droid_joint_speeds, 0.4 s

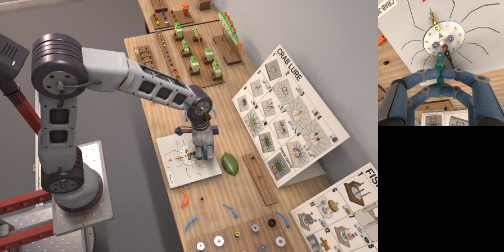R joints 1 13 118 -15 43 -60, 796 -54 47, 13 -18 -97, 36 92 -13, 1, tips 18 -9 131, 18 8 131, -18 6 130, -18 -6 130. Torso joints 242. Camera 577 -514 929, 18 55 -82, 95 -30 1

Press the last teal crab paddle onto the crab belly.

[-0.07, -0.13, 0.24, 0.39, -0.33, -1.82, 1.00, 0.000, 0.000, 0.000, 0.000, 0.000, 0.000, 0.000, 0.000, 0.000, 0.000, 0.000, 0.000, 0.000]
